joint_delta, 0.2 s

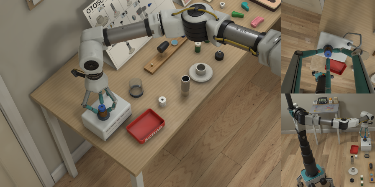R joints 76 41 -84 52 -97 80 -31, 664 -337 919, 0 0 -100, -75 -66 0, 37, tips 0 -25 199, 21 12 200, -21 13 199. Torso joints 463. Base. Camera 362 588 2350, 9 -57 -82, -99 -8 -6

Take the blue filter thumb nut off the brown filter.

R496500510502493503876500t500500500i500501500m500500500 B500500500
